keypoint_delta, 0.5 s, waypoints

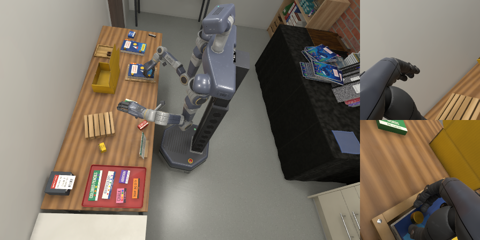R -75 1268 1197, 1 100 -1, -87 1 -50, 29, tips 15 25 124, 24 69 125, 6 69 125, -10 41 66, -21 40 59. L -152 993 647, -53 82 23, 75 57 -33, 96, tips 15 12 123, 21 -106 124, 4 -106 125, -13 -107 122, -28 -104 102. Base. Camera 1322, 12 85 52, 99 -14 0

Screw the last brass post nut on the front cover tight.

R499498502457501520541500480t500500500m500500500r500500500l500500500 L500500501500500499500500499
